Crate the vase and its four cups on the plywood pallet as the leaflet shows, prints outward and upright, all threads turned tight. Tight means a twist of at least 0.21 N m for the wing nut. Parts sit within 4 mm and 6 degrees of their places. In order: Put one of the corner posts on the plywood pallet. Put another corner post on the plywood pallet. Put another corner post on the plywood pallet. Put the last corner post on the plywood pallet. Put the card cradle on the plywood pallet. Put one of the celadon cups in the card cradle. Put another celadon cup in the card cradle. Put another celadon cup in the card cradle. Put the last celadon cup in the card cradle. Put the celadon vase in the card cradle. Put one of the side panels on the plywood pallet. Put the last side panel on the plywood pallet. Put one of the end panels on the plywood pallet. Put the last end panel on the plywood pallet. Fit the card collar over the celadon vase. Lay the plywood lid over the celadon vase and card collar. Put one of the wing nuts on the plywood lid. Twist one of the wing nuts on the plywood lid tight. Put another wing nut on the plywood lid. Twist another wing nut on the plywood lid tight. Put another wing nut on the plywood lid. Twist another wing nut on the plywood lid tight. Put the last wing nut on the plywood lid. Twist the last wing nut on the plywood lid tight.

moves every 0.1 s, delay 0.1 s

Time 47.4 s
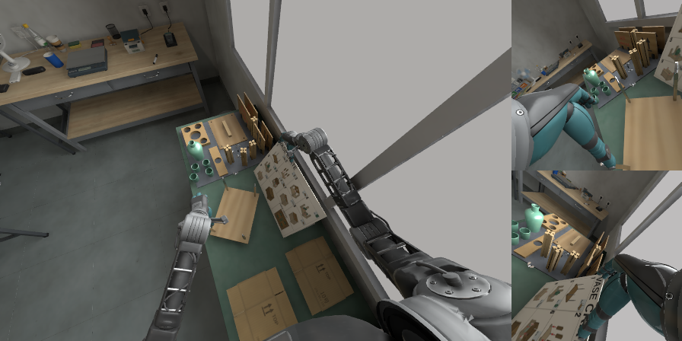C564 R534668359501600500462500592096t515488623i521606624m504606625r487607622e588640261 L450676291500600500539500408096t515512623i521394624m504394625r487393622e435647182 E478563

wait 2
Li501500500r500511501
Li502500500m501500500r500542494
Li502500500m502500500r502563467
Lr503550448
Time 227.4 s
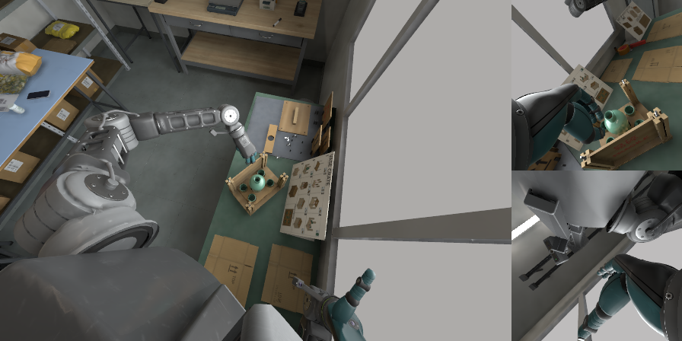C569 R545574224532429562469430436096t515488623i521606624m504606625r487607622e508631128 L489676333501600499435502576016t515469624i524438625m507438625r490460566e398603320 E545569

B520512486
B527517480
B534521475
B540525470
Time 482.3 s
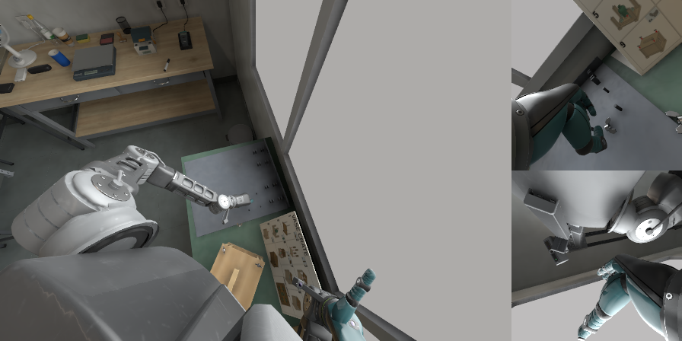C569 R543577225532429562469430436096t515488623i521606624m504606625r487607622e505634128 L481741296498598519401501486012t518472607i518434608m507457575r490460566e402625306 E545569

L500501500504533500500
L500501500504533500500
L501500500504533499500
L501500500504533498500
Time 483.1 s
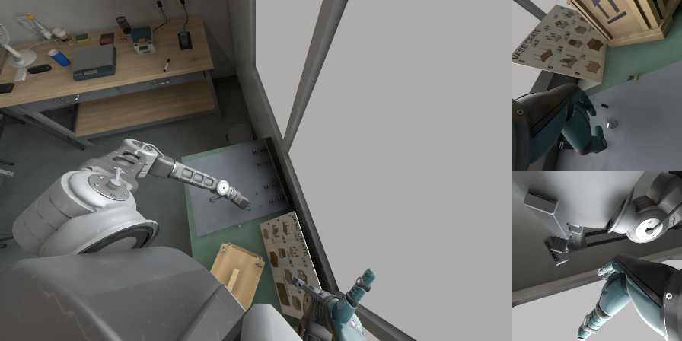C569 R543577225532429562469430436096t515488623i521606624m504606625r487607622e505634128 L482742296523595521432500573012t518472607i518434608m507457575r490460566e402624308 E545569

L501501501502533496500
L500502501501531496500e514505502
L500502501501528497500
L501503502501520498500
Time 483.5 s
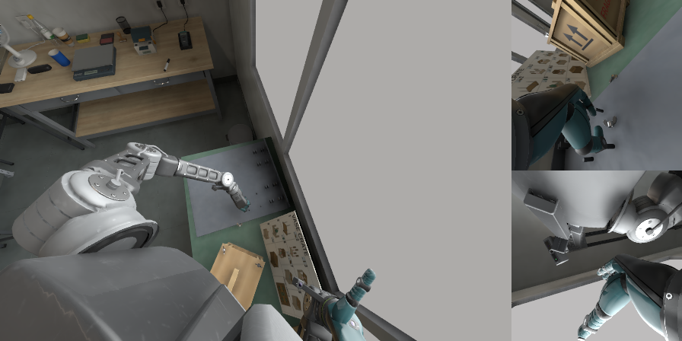C569 R543577225532429562469430436096t515488623i521606624m504606625r487607622e505634128 L482742296534593512465501594012t518472607i518434608m507457575r490460566e405626307 E545569

L500505500501512499500
L500504499500506499500
L500501500500502500500
L500500501
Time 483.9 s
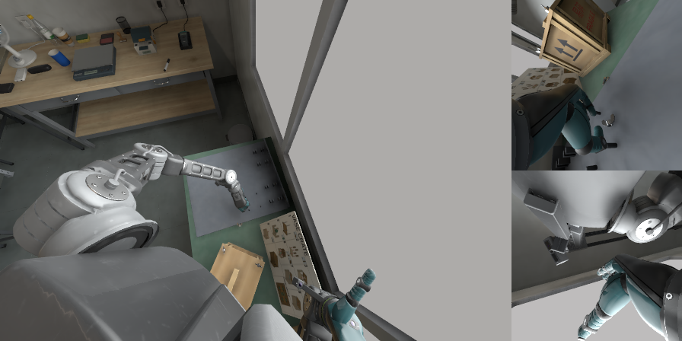C569 R543577225532429562469430436096t515488623i521606624m504606625r487607622e505634128 L482743296537593507481501598012t518472607i518434608m507457575r490460566e409627308 E545569

hold
hold
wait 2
L499507499500502500500
L498513497500503500500
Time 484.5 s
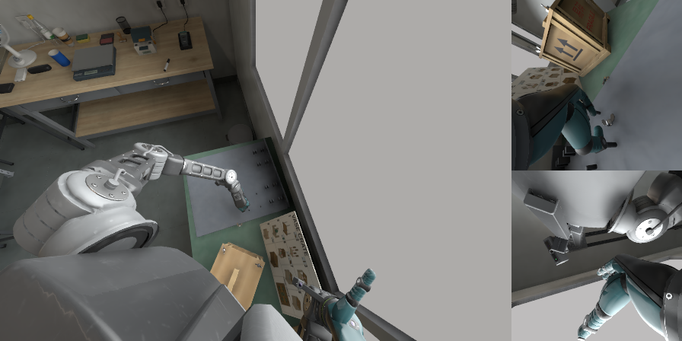C569 R543577225532429562469430436096t515488623i521606624m504606625r487607622e505634128 L482744296537593507481500598012t518472607i518434608m507457575r490460566e410628308 E545569

L499516497500503500500
L499515498500502500500
L500513500
L500511500t500495500i500505500
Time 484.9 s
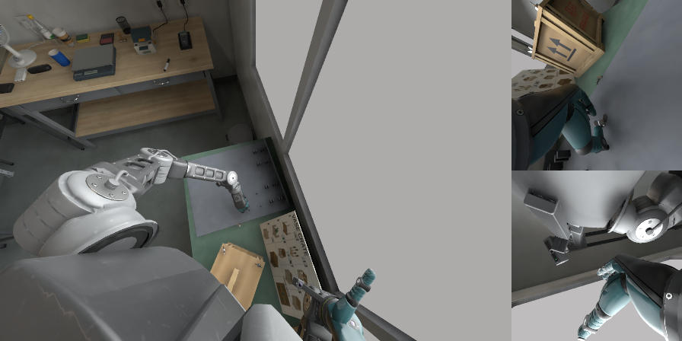C569 R543577225532429562469430436096t515488623i521606624m504606625r487607622e505634128 L482750295537593505485501599012t518472607i518434608m507457575r490460566e414632304 E545569

L500507501
L500503502i501505500
Lt500498500i501505500
Li501505500
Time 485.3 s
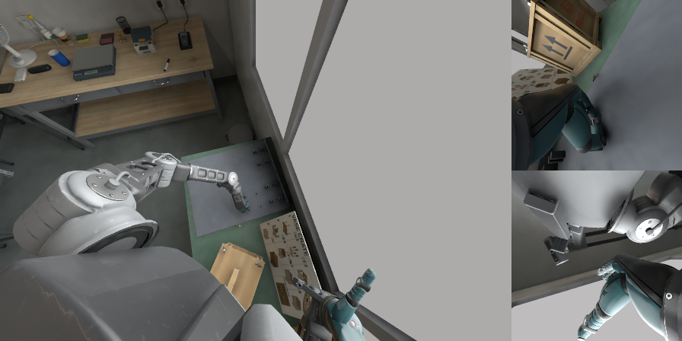C569 R543577225532429562469430436096t515488623i521606624m504606625r487607622e505634128 L482752295537593505485501599005t518468607i518439608m507457575r490460566e416633303 E545569

Lt500498500i500505501
Lt500497500i500504501
L500499500t500497500i500505500
L500495501t500500499i500501499m500500499
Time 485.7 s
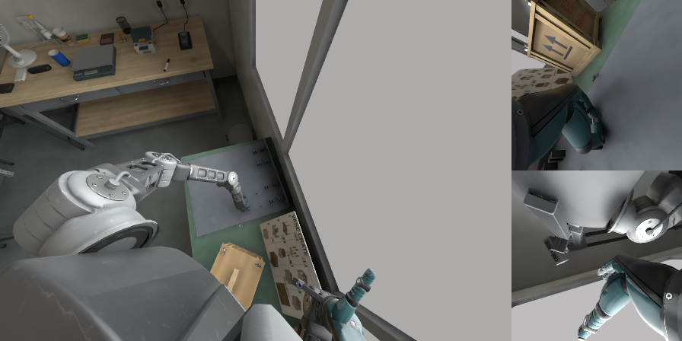C569 R543577225532429562469430436096t515488623i521606624m504606625r487607622e505634128 L482752295537593505485501599000t518466607i519444608m507457575r490460566e415633303 E545569

L499491501500500501500t500498497i501503497m500500497r500500497
L497488500499500505500t500499498i500502498
L494489500498499511500t500498499m500500497r500500497e501488517
L490493501497498519500m500500497r500500497e512489518
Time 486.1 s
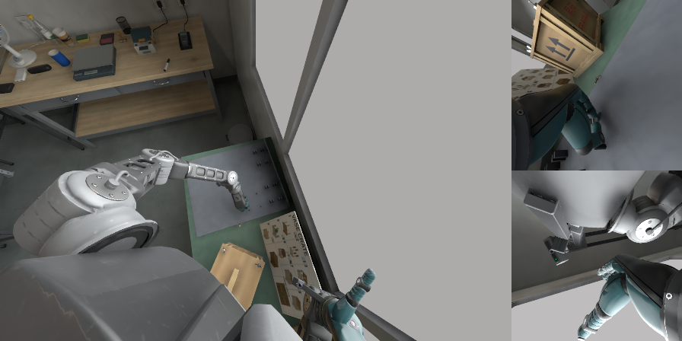C569 R543577225532429562469430436096t515488623i521606624m504606625r487607622e505634128 L480748295533594505485501599000t518465606i519445607m507457572r490460563e414629307 E545569

L487498501496497524500r500499498e520493514
L489505500496498521500m500500498r500499498
L492510500497499514500
L496512500498499507500
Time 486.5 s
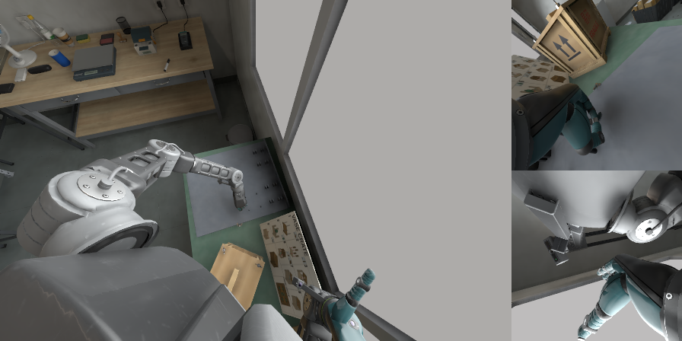C569 R543577225532429562469430436096t515488623i521606624m504606625r487607622e505634128 L475749296505600501481500598000t518465606i519445608m507457569r490459561e422629310 E545569

L498511499t500499500
L500507499500500501500i500501500
Lt500501500i500499500
Lt500503500i500497500
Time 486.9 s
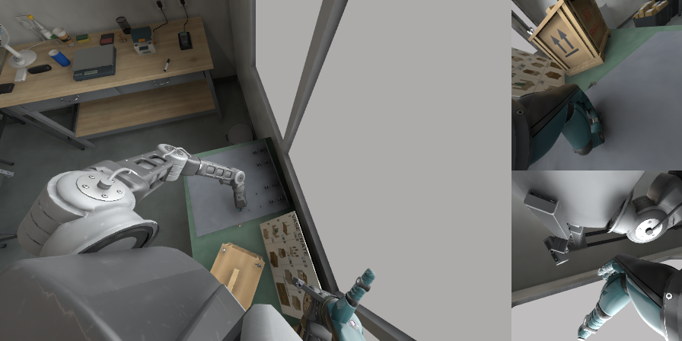C569 R543577225532429562469430436096t515488623i521606624m504606625r487607622e505634128 L474753295500600499481501598000t518465606i519445608m507457569r490459560e425631308 E545569

Lt500505500i499495500
Lt499510501i498488500m500500502r500501503
Lt500506500i499491500m500501503r500501504
Lt500502500m500500505r500501504
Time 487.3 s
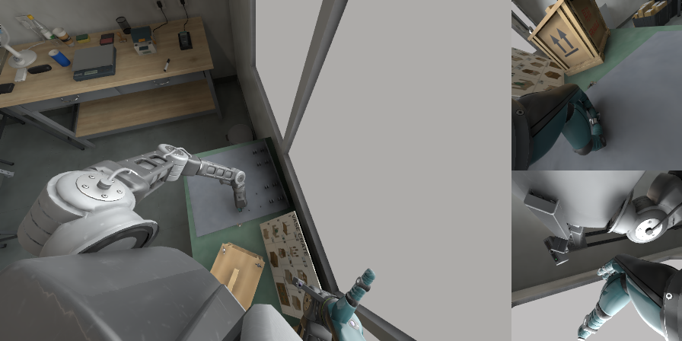C569 R543577225532429562469430436096t515488623i521606624m504606625r487607622e505634128 L474753295500600500481500598013t517474607i517435608m507457570r490459562e425631308 E545569

Lr500500503
hold
hold
L500498500
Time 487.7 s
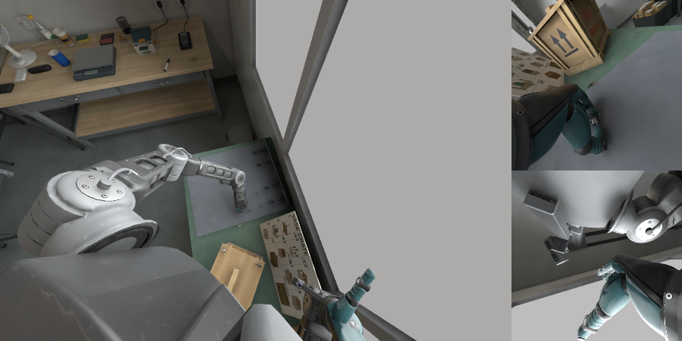C569 R543577225532429562469430436096t515488623i521606624m504606625r487607622e505634128 L474753295500600500481500598014t517474606i517433608m507457574r490460566e425631308 E545569

L500496501
L499496505
L498497509
L498497510
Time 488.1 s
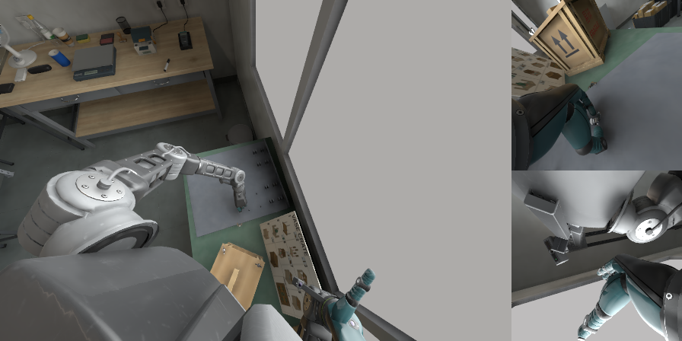C569 R543577225532429562469430436096t515488623i521606624m504606625r487607622e505634128 L474751297500600500481500598014t517473606i517433608m507457574r490460566e424630309 E545569

L498497510
L498498511
L498498511
L498497510
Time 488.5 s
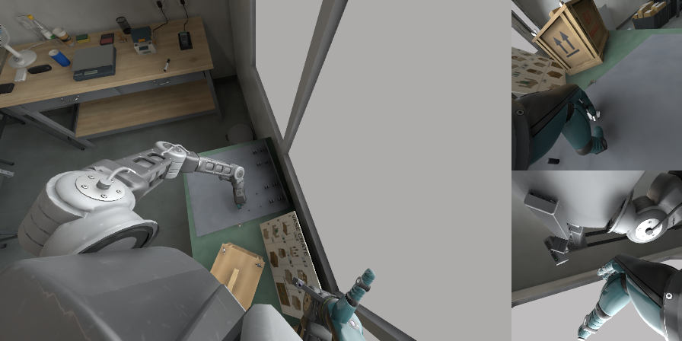C569 R543577225532429562469430436096t515488623i521606624m504606625r487607622e505634128 L473750301500600500481500598014t517473606i517433608m507457574r490460566e424629310 E545569

L499496509
L500491505500503500500
L501487499500507500500
L502489494500512500500
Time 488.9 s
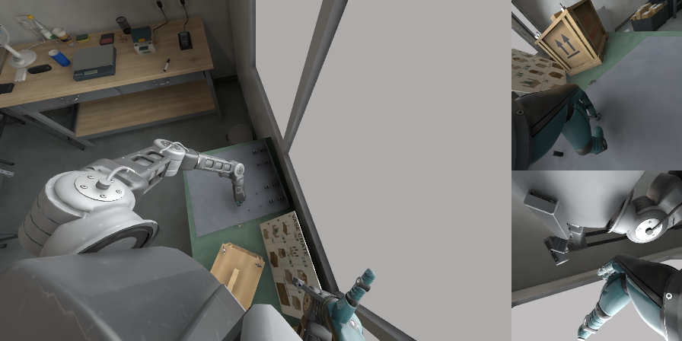C569 R543577225532429562469430436096t515488623i521606624m504606625r487607622e505634128 L473747303500600500485500599014t517473606i517433608m507457574r490460566e423627312 E545569

L504494492500516500500
L506497491500518500500
L505497491500518500500
L504497491500517500500e514499503
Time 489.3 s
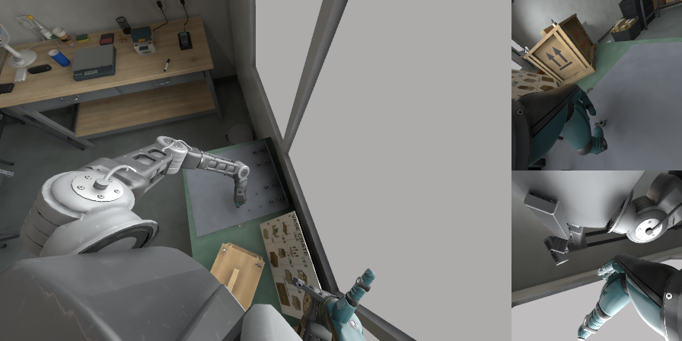C569 R543577225532429562469430436096t515488623i521606624m504606625r487607622e505634128 L474745300501600500509500600014t517473606i517433608m507457574r490460566e427627313 E545569

L504497492500516500500
L504498494500512500500
L502499496500508500500
hold
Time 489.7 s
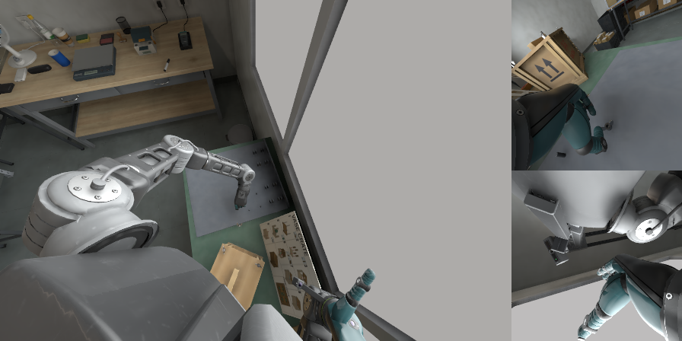C569 R543577225532429562469430436096t515488623i521606624m504606625r487607622e505634128 L476744297501600500527500596014t517473606i517433608m507457574r490460566e431627314 E545569

L500500500
hold
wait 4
L499502501500506500500
L497505501500514500500
